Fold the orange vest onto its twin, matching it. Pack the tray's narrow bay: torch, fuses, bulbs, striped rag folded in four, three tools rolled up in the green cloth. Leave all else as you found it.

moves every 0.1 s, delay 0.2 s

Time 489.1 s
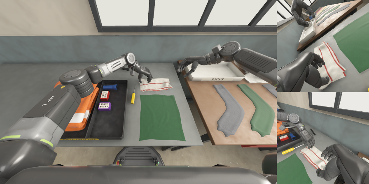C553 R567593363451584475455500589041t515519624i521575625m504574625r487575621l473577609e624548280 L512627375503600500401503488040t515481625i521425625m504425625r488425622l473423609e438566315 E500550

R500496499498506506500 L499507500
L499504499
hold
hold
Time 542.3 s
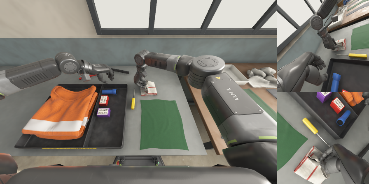C553 R513629361556583506417556491000t514546622i522556625m502554625r487549621l473550609e562557313 L457602347510599509426514434020t515470624i521435625m504435625r487435622l473433609e377553275 E500550

R497505498e494500500
R496507498
R496506498
R496507498
R497506498
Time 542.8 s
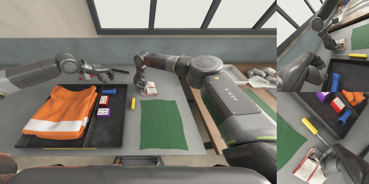C553 R512631361556583505417556492000t514546622i522556625m502554625r487549621l473550609e560557313 L456602347510599509426514434020t515470624i521435625m504435625r487435622l473433609e377553275 E500550

R498504499
hold
hold
hold
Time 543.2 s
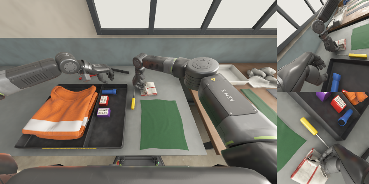C553 R510634360556583505418556492000t514546622i522556625m502554625r487549621l473550609e558559313 L457603347510599509426514434020t515470624i521435625m504435625r487435622l473433609e377553275 E500550

hold
hold
R500497499500500504500
R500496499500500508500t505525486i498482492m503492495r500503500l499503500
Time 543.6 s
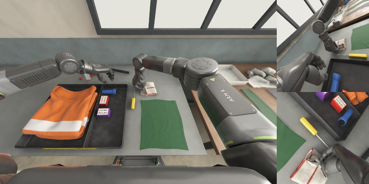C553 R510634360556583506417556492000t514546622i522556625m502554625r487549621l473550609e558559313 L457603347510599509426514434020t515470624i521435625m504435625r487435622l473433609e377553275 E500550

R500496499499500511500t502504497i499495497m502501498r500509500l500505500
R500497498499500511500t501488503i500504500m501507500l500511500
R500497499499500511500t501485503i501504500m500506500r500509500l500509500
R499497499499500511500t501485503i500505501m500506501r500506500l500507500 L501499499
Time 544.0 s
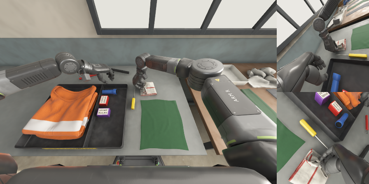C553 R509633360545589505411545491000t514543622i521558625m504557625r487556621l473556609e564560313 L457602347510599509426514434020t515470624i521435625m504435625r487435622l473433609e377553275 E500550

R499498499499500512500t500494501i500502500m500502500l500504500
R500498498499500511500t500499500l500502500
R500498499499500511500t500502500
R500499499499500511500
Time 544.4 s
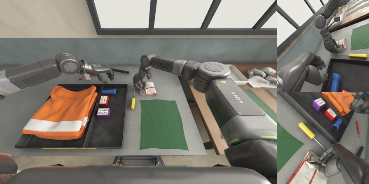C553 R508633360532595504406532490016t515530625i521562625m504562625r487562621l472564609e569562312 L457603347510599509426514434020t515470624i521435625m504435625r487435622l473433609e377553275 E500550

R500500499499500511500
R501500499499500511500
R500501499499500511500e511509496
R500500499499500512500
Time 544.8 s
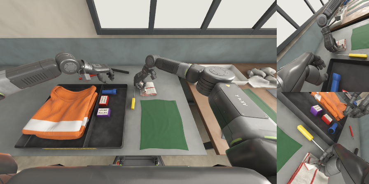C553 R507633360518598502402518490014t515532625i521561625m504562625r487562621l472564609e574566310 L457603347510599509426514434020t515470624i521435625m504435625r487435622l473433609e376553275 E500550

R500501499499500511500
R500500499499500511500
R499501499499500511500
R499502499499500511500
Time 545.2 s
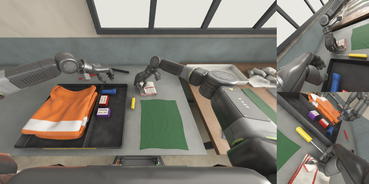C553 R506633360502600501401502490014t515532625i521561625m504562625r487562621l472564609e579569309 L457602347510599509426514434020t515470624i521435625m504435625r487435622l473433609e376552275 E500550

R498503499499500512500
R498503499499500511500
R499502498499500507500
hold
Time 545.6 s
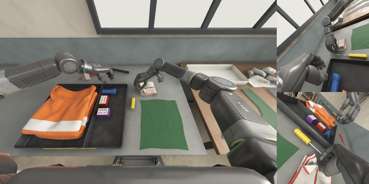C553 R505634360485599499402485490014t515532625i521561625m504562625r487562621l472564609e581577306 L456602347510599509426514434020t515470624i521435625m504435625r487435622l473433609e376552275 E500550

hold
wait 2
R501496499t500504500i500496500m500495500r500495500l500496500
R501493500
R502489500i500496500
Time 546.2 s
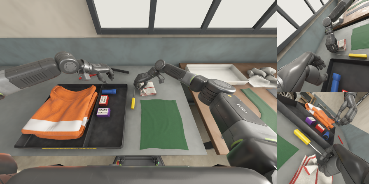C553 R504635360483598499402483490014t515532624i521561625m504562625r487562621l472564609e581578305 L456602347510599509426514434020t515470624i521435625m504435625r487435622l473433609e376552275 E500550

R502486499500499501500t501510497i500496499m500498499r500495500l500495500
R503485499t500501500i500499500m500499500r501500500l500499500
R505486499500499502500r500501500e504493501
R507487499499498502500m500500501
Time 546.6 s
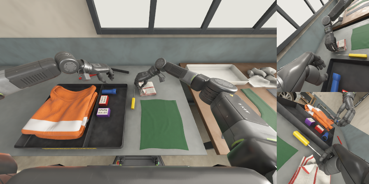C553 R504630360482598498402482489001t515540623i521556625m504557625r487555622l472558609e583576306 L456602347510599509426514434020t515470624i521435625m504435625r487435622l473433609e376552275 E500550

R510489499499496503500
R512494498499495504500
R514498497500494504500
R515500495500493504500
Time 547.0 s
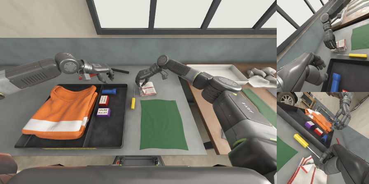C553 R507626360479598497403479486004t515537624i521557625m504557626r487557622l472559609e584575305 L456602347510599509426514434020t515470624i521435625m504435625r487435622l473433609e376553275 E500550

R515500494499493504500
R514500494499493504500
R513500494499493504500
R511503493499494503500
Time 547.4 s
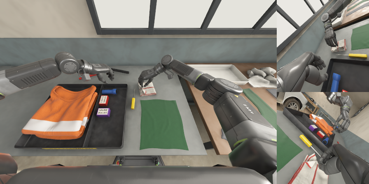C553 R513626358474596494406473477004t515537624i521557625m504557626r487557622l472559609e586577304 L456602347510599509426514434020t515470624i521435625m504435625r487435622l473433609e376553275 E500550

R508506493499496502500
R505509494499498501500
R503511496
R500512496
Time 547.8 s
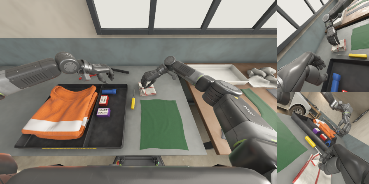C553 R516628356471595491409470471004t515537624i521557625m504557626r487557622l472559609e586578304 L456602347510599509426514434020t515470624i521435625m504435625r487435622l473433609e376553275 E500550

R499513496
R499510497
R499506498
R499503498
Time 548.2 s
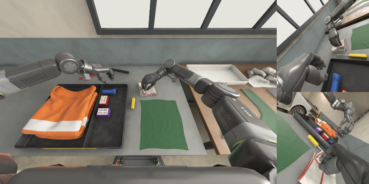C553 R516633354471595490409469471004t515537624i521557625m504557626r487557622l472559609e585581303 L456602347510599509426514434020t515470624i521435625m504435625r487435622l473433609e376553275 E500550

hold
hold
hold
R498499498e500497501
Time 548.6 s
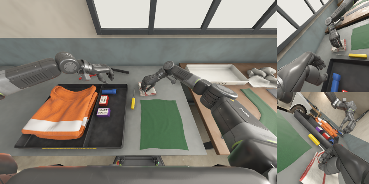C553 R516635354471595490409469471004t515537624i521557625m504557626r487557622l472559609e585582302 L456602347510599509426514434020t515470624i521435625m504435625r487435622l473433609e376553275 E500550

R496499497
R495498496
R495498496
R495499495
R495499495
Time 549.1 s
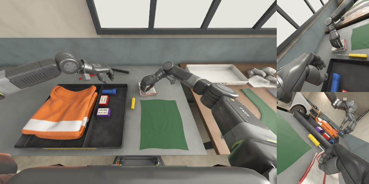C553 R514635353471595490409469471004t515537624i521557625m504557626r487557622l472559609e585581303 L456602347510599509426514434020t515470624i521435625m504435625r487435622l473433609e376553275 E500550

R495499496
R494499496
R494499496
R495499496
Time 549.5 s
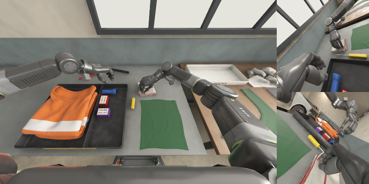C553 R512635352471595490409469471004t515537624i521557625m504556626r487557622l472559609e585581303 L456602347510599509426514434020t515470624i521435625m504435625r487435622l473433609e376553275 E500550

R497499497
hold
hold
hold
